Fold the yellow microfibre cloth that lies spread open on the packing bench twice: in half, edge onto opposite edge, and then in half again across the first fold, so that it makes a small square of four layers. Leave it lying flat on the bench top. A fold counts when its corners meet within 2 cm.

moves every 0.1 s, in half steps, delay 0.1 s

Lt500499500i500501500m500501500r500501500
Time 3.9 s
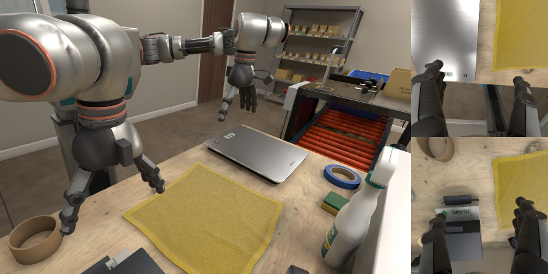C527 R467567317500600500566500575126t500425645i523574647m500574647r477574647e385519314 L528557410500600500434500425126t500576645i523426647m500426647r477426647e530512492

R504500501500494500500t500506500i500494500m500494500r500494500 L499500496500494500500t500494500i500506500m500506500r500506500
R511498506500484500500t500511500i500489500m500489500r500489500 L500502487500484500500t500488500i500512500m500512500r500512500
R518498510500476500500t500511500i500489500m500489500r500489500 L501504479500476500500t500488500i500512500m500512500r500512500
R523498512500468500500t500510499i500490499m500490499r500490499 L501506473500468500500t500490500i500511500m500511500r500511500
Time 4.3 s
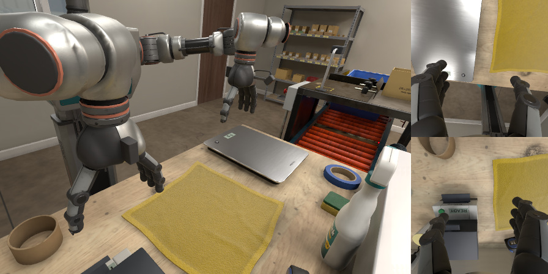C527 R469566318500600500560500580116t500432646i523566647m500566647r477566647e386519314 L528557408500600500440500420115t500568645i523435647m500435647r477435647e530511491

R527498514500464500500t500507499i500489499m500489499r500489499 L500506468500464500500t500493500i500511500m500511500r500511500
R527498514500464500500t500506500i500489500m500489500r500489500 L502508469500464500500t500494500i500511500m500511500r500511500
R527498514500464500500t500506500i500488500m500488500r500488500 L500508470500464500500t500494500i500511500m500511500r500511500
R527498514500464500500t500507500i500487500m500487500r500487500 L500508470500462500500t500493500i500511500m500511500r500511500
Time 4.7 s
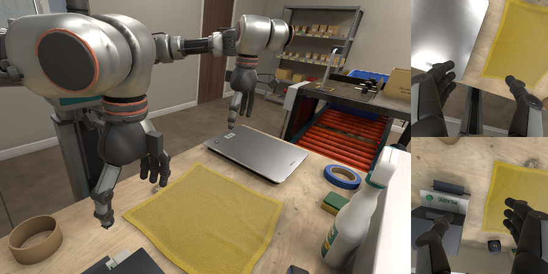C527 R474566321500600500536500593095t500440645i523553647m500553647r477553647e392519317 L528559402500600500464500407094t500559646i523448647m500448647r477448647e529512484

R527500514500462500500t500508500i500488500m500488500r500488500 L500510470498462499500t500492499i500511500m500511500r500511500
R527502514498462499500t500509500i500490500m500490500r500490500 L502512471498464499500t500491499i500511500m500511500r500511500
R526502515499464497500t500510499i500495500m500495500r500495500 L502512471500464500500t500491500i500505500m500505500r500505500
R527504514501464498500t500510499i500496500m500496500r500496500 L502514471501464498500t500490500i500504500m500504500r500504500
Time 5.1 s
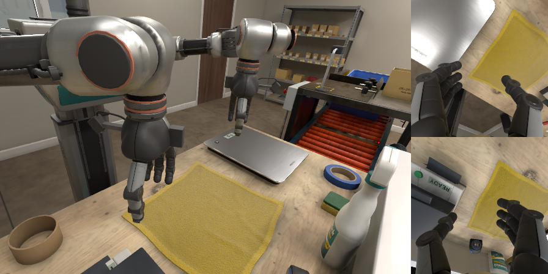C527 R480566324500600500508500600074t500448645i523540647m500540647r477540647e398519320 L528561395500600500492500400073t500551645i523460647m500460647r477460647e528512478

R527506514500464500500t500510500 L499516472501464498500t500490500
R525508513500464500500t500499500i500499500m500499500r500499500 L500518475500464500500t500501500i500501500m500501500r500501500
R525510515500464500500t500508500i500494500m500494500r500494500 L502518475498464499500t500492499i500507499m500507499r500507499
R525512515500464500500t500503500i500499500m500499500r500499500 L500518475498464499500t500498500i500501500m500501500r500501500
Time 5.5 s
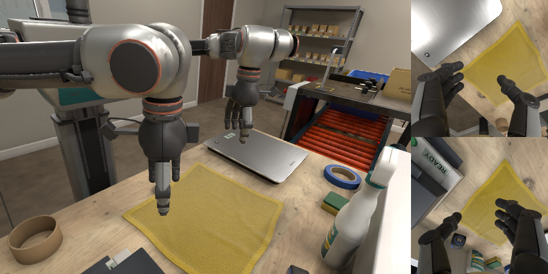C527 R486568327500600500480500598065t500455645i523538647m500538647r477538647e403519323 L529565389500600500520500402064t500544645i523462647m500462647r477462647e527513472

R523514512500464500500t500505500 L500520477500464500500t500496500
R522516510500464500500t500505500i500499500m500499500r500499500 L499524478500464500500t500495500i500501500m500501500r500501500
R520518509498464499500t500502500i500502500m500501500r500501500 L500526481500464500500t500498500i500499500m500499500r500499500
R519520511499464497500i500501500m500501500r500501500 L502526482500464500500
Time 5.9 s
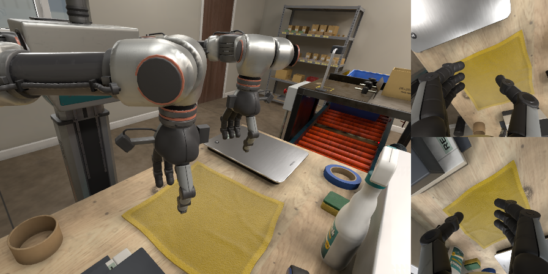C527 R491571330499600500454499589057t500461645i523535647m500535647r477535647e408521327 L528570384500600500546500411057t500539645i523464647m500464647r477464647e525515467

R518522510501462498500 L501526484498464499500
R514524507500462500500 L498526487498462499500
R513526506500464500500 L500528487500464500500i500499500m500499500r500499500
R511526506500466500500 L501528490500466500500e496508486
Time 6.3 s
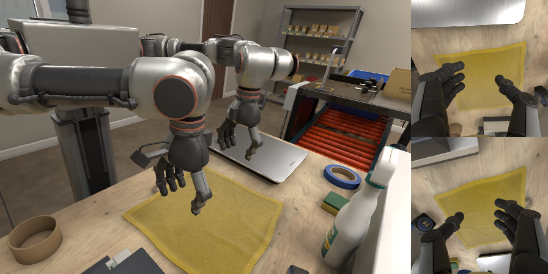C527 R495576332500600500431500572058t500461645i523536647m500536647r477536647e412523329 L528575381500600500569500428057t500539645i523464647m500464647r477464647e525518464

R509530503500472500500 L501532492500470500500e497506490
R507536505500480500500 L500536494500480500500
R505538504500488500500 L499538496500490500500
R504536501 L499538496
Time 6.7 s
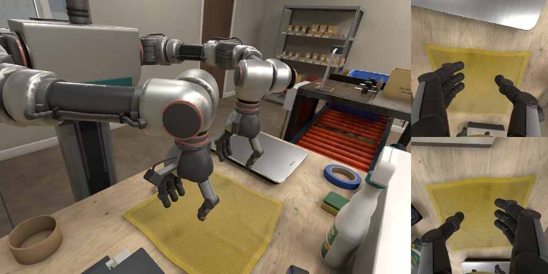C527 R497583333500600500418499557058t500461645i523536647m500536647r477536647e414527331 L529583379500600500582500442058t500539645i523463647m500463647r477463647e524521462

R500526500 L501528498
hold
hold
R500500500
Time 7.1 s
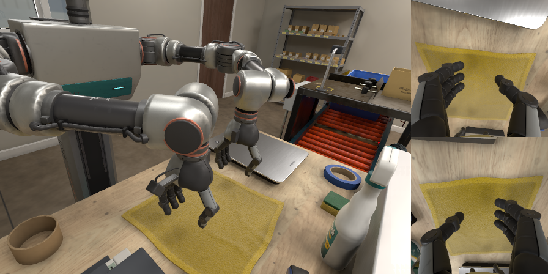C527 R497588333500600500418499557058t500461645i523536647m500536647r477536647e414530331 L529588378500600500582500443058t500539645i523463647m500463647r477463647e524524461

hold
R499512497 L499512497
R496532494 L496532494
R494548492 L494548494
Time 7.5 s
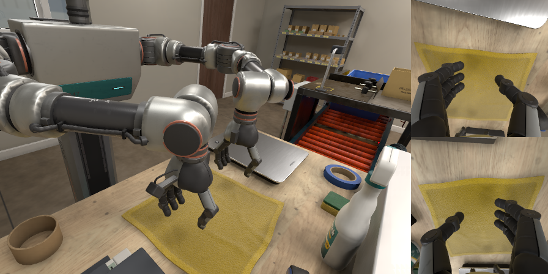C527 R497589332500600500418500557058t500461645i523536647m500536647r477536647e414530331 L528589378500600500582500443058t500539645i523463647m500463647r477463647e524524461

R496558494 L496558494
R498554495 L498556495
R499546497 L499546497
R498534499 L498534499
